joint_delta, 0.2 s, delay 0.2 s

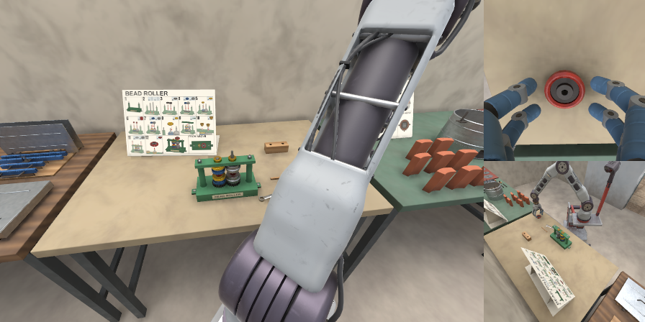R joints 94 34 106 0 40 -47, 262 -543 38, 0 0 -100, 68 -74 0, 62, tips 19 -40 147, 18 39 146, -18 39 146, -18 -39 147. Torso joints 344. Head -56 37. Camera 283 118 530, 45 -66 -60, -82 -57 0

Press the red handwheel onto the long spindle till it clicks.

R500522505500472500501t500500500i500500500m500500500r500499499 E501500
